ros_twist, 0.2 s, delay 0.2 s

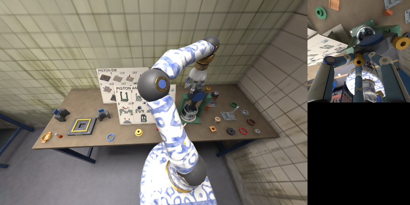R 454 -128 318, 1 -1 -100, -85 -53 0, 21, tips 0 -19 145, 16 10 146, -15 9 144. Base. Camera 16 144 752, 63 -5 -78, -8 -100 0

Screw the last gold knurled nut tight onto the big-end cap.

twist: {linear: {x: -0.002, y: 0.002, z: 0.001}, angular: {x: -0.02, y: -0.05, z: -1.99}}
gripper: {position: 0.007}
thumb: {thumb_x: 0.000, thumb_y: 0.000, thumb_z: 0.000}
index: {index_x: 0.000, index_y: 0.000, index_z: 0.000}
middle: {middle_x: 0.000, middle_y: 0.000, middle_z: 0.000}
cmd_vel: {linear: {x: 0.000, y: 0.000}, angular: {z: 0.00}}
